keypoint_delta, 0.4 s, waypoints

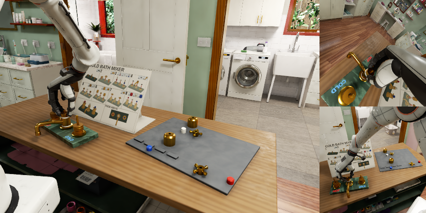R -413 364 851, 0 100 0, -94 0 35, 25, tips 21 40 176, 34 88 178, 9 86 177, -14 58 86, -30 58 77. Base. Camera 464, 1 36 93, 100 -2 0

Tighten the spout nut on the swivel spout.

R499500498481499499517499499t504535488i497484495m499483493r499502494l500501496 B500500500
